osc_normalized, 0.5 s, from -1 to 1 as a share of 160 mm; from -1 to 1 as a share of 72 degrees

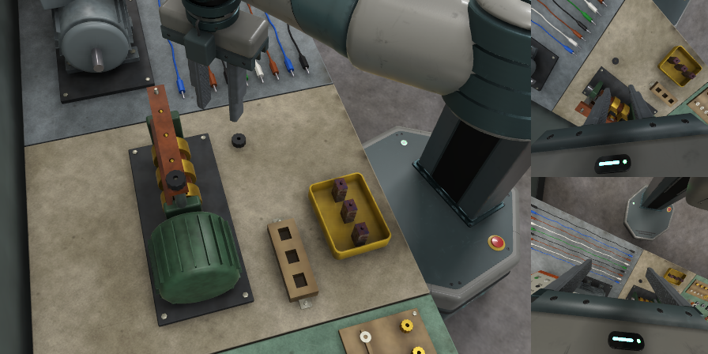R 322 -301 399, 0 0 -100, 0 100 0, 128. L 599 -73 172, 1 1 -100, -53 85 0, 43. Camera 809 380 763, -29 -45 -85, -85 52 2

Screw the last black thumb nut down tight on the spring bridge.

[0.000, 0.000, 0.000, 0.000, 0.000, 0.000, -1.00, -0.221, -0.175, -0.555, 0.003, 0.004, 0.437, 0.33]
